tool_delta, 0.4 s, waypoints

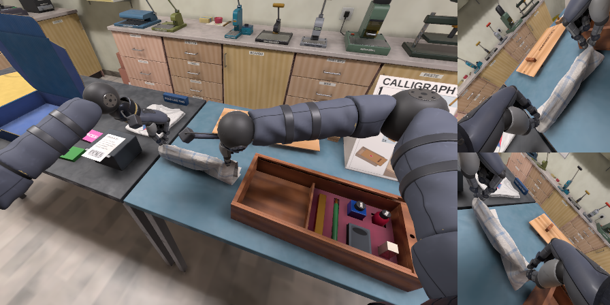R -3 432 400, 0 100 0, -2 0 100, 0, tips 15 38 125, 19 51 126, 6 45 63, -10 43 56, -22 41 51. L -215 431 483, -1 100 1, -69 0 -73, 0, tips 11 -39 125, 18 -48 125, 6 -45 63, -10 -43 56, -22 -41 51. Base. Head -11 45. Camera 523, 0 71 71, 100 0 0

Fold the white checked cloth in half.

R515462530500500500500t501513495i500486494m500500500r500500500l500500501 L515538529500500500500t505486495i501513494m500500500r500500500l500500500 B500500500 E501500
